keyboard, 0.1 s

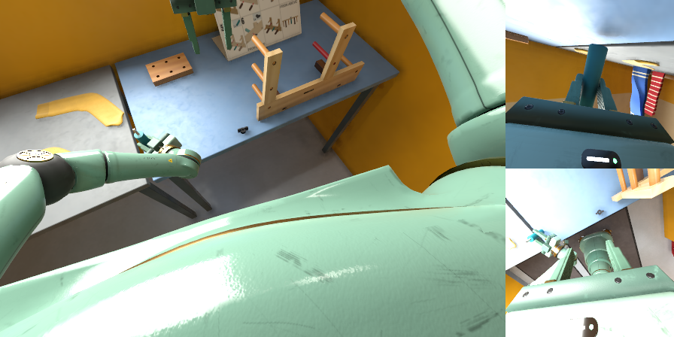R -87 274 409, 0 100 -2, 98 0 22, 58. L -362 559 335, -81 27 52, -54 -1 -84, 26. Base. Camera 634, 0 92 39, 100 0 0

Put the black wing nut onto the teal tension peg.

R> d4 f24 w1 e6 x14 L> r7 x10
